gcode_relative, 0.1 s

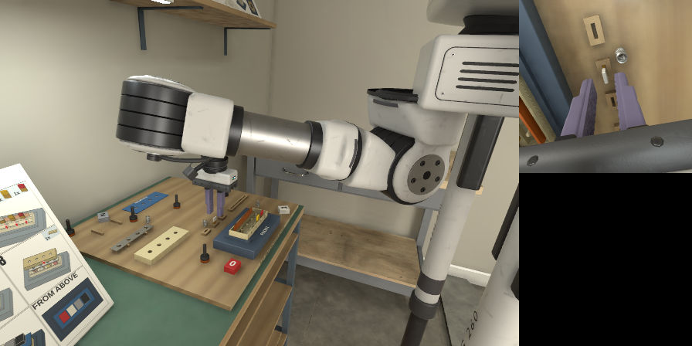R 654 -134 59, 0 0 -100, 100 0 0, 21. Base. Camera 276 495 450, 35 -87 -36, -92 -39 5

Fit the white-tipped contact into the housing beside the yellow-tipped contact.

G91 G1 X-0.2 Y0.0 Z-5.4 A0.0 B0.0 C-0.5 S20.5
